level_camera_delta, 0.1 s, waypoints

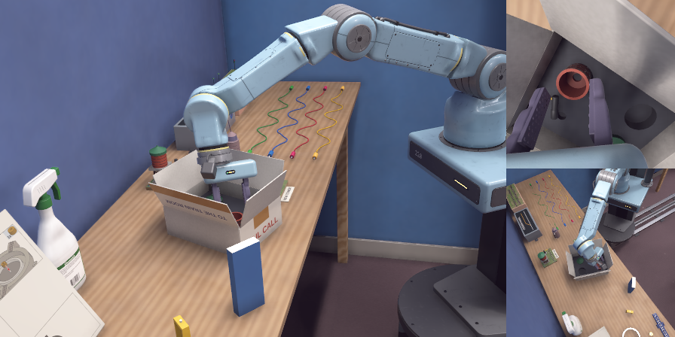R -104 556 976, 7 93 -35, -98 0 -19, 46. Base. Camera 642, -3 44 90, 100 8 0

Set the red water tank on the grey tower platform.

R500519500501500500500 B500500500
